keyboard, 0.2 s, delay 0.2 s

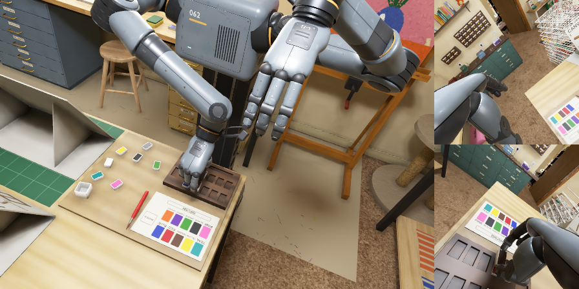R 33 680 526, 0 100 0, -49 0 -87, 14, tips 16 24 123, 25 65 125, 6 44 66, -13 41 59. L 123 288 396, 0 100 0, 43 0 90, 96, tips 17 13 122, 29 -106 123, 6 -107 125, -18 -107 121. Camera 742, 10 70 71, 99 -14 0

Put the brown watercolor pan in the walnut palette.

R> d2 x14
